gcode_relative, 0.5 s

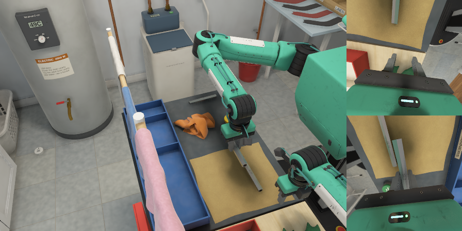R 459 -38 93, -1 -1 -100, 100 0 -1, 21. L 380 197 74, 0 -1 -100, -100 1 0, 45. Base. Camera 831 517 923, -17 -68 -71, -95 29 -5

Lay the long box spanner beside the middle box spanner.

T1 G91 G1 X0.2 Y76.0 Z-39.6 A-0.1 B-0.2 C0.0 S15.7
T2 G91 G1 X0.0 Y0.5 Z-0.1
